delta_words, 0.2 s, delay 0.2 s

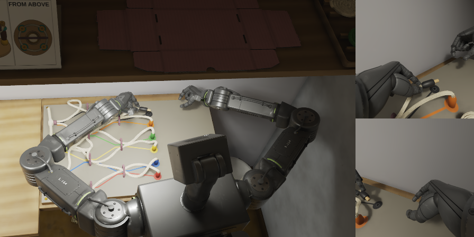R 201 1318 978, -56 82 -9, -15 0 99, 13, tips 12 21 104, 12 57 105, 5 36 62, -8 33 56, -18 33 50. L 28 1334 946, 53 84 13, -3 17 -99, 0, tips 15 -31 106, 18 -46 107, 5 -37 52, -8 -36 47, -18 -35 43. Base. Camera 1385, 12 82 56, 99 -14 0

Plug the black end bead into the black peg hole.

R right 77 down 13 away 17 tipaway 0 close 1t499500500i500500500m500500500r500500500l500500500 L right 11 up 4 away 1 tipaway 9 cw 9 tipleft 15t499481493i499518493m500500500r500500500l501500501 B500500500
